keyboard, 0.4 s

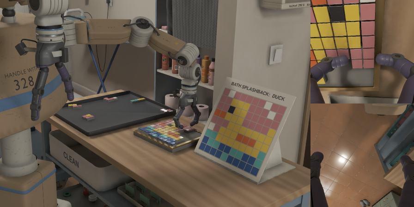R -229 330 978, 0 100 0, 35 0 94, 126, tips 0 -74 146, 0 74 147. L 135 659 1677, -2 100 -3, 75 3 66, 41, tips 0 29 130, 0 -29 130. Base. Camera 688, 0 32 95, 100 -1 0

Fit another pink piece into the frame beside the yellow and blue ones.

L> a1 r29 e10
